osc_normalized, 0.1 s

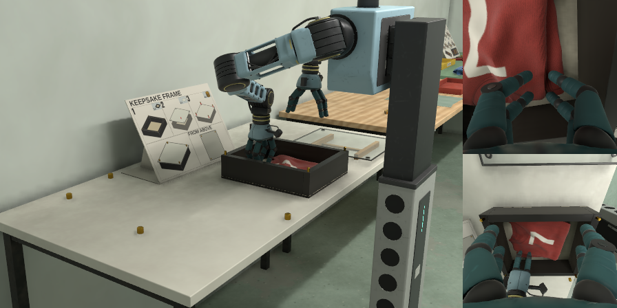R 321 -173 1001, 0 9 -100, -100 0 0, 112, tips 19 -66 131, 19 66 131, -19 66 131, -19 -66 131. L 389 24 855, 0 0 -100, 22 97 0, 21, tips 19 20 131, 19 -18 131, -19 -17 131, -19 18 131. Base. Camera -575 1591 1446, 54 -79 -30, -82 -57 0

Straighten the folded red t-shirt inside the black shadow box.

[0.000, 0.000, 0.000, 0.000, 0.000, 0.000, -1.00, 0.000, 0.000, 0.000, 0.000, 0.000, 0.000, 0.000, 0.000, 0.000, 0.000, 0.000, 0.000, -0.002, 0.006, -0.026, 0.000, 0.000, 0.000, 0.57, 0.000, 0.000, 0.000, 0.000, 0.000, 0.000, 0.000, 0.000, 0.000, 0.000, 0.000, 0.000, 0.000, 0.000, 0.000]
